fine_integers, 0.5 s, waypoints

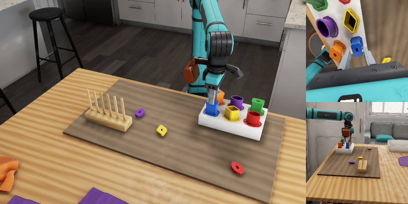R 446 287 1003, 0 0 -100, 98 21 0, 38. Camera 1287 686 1652, -62 -52 -59, -62 78 -4
44620,28656,100271,19700,24434,-12,3791

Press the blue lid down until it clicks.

44555,28687,100235,19701,24428,-7,1291
